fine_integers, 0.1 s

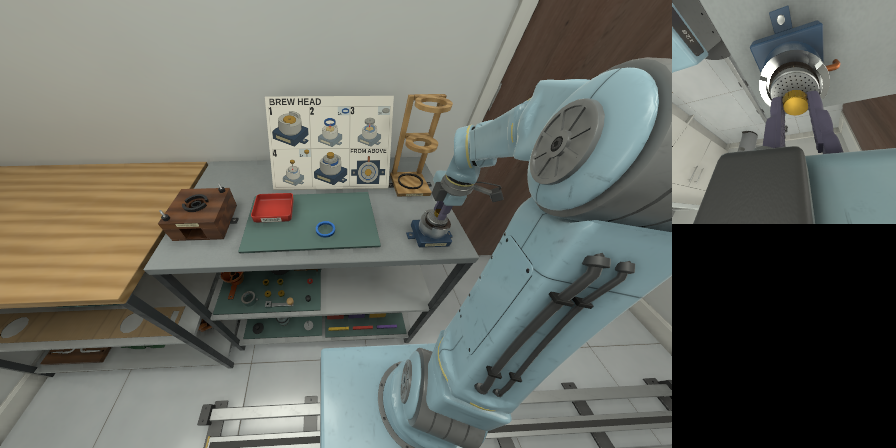R 428 -115 101, 1 1 -100, 100 -5 1, 23. Base. Camera 20 181 516, 68 -3 -73, -4 -100 0
42801,-11494,10074,-22706,-21706,-208,2324,0,0,0

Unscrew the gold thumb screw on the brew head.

42801,-11489,10074,-22807,-21599,-207,6349,2,-8,1
